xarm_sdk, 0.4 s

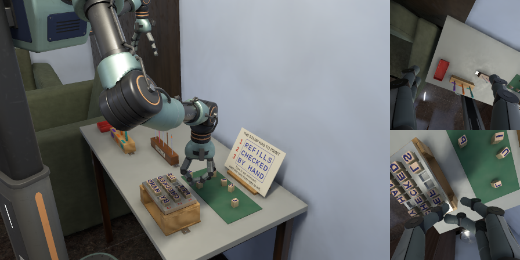R 245 -405 130, -4 4 -100, 70 -71 -5, 5, tips 0 -19 146, 12 18 146, -12 -12 128. L 656 237 375, 0 0 -100, 0 -100 0, 126, tips 0 75 145, 12 -74 147, -12 -74 147. Base. Camera -433 -934 733, 70 56 -44, 62 -78 -1
right.set_servo_cartesian([244.9, -404.8, 129.7, -176.9, 0.2, 44.5])
right.set_gripper_position(35)
right.move_thumb(0.0, -19.1, 145.8)
right.move_index(11.5, 18.2, 146.4)
right.move_middle(-11.5, -11.8, 128.1)
left.set_servo_cartesian([655.8, 237.2, 375.1, -179.9, 0.1, 0.0])
left.set_gripper_position(850)
left.move_thumb(0.0, 75.1, 145.4)
left.move_index(11.5, -74.1, 146.5)
left.move_middle(-11.5, -74.1, 146.5)
base.move(0.0, 0.0, 0.0)

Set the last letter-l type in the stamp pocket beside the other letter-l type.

right.set_servo_cartesian([319.5, -465.3, 88.5, -179.3, 0.1, 46.3])
right.set_gripper_position(31)
right.move_thumb(0.0, -18.8, 146.0)
right.move_index(11.5, 18.0, 146.9)
right.move_middle(-11.5, -12.1, 127.9)
left.set_servo_cartesian([656.5, 237.1, 374.9, -179.9, 0.1, 0.0])
base.move(-0.1, 0.2, 0.0)
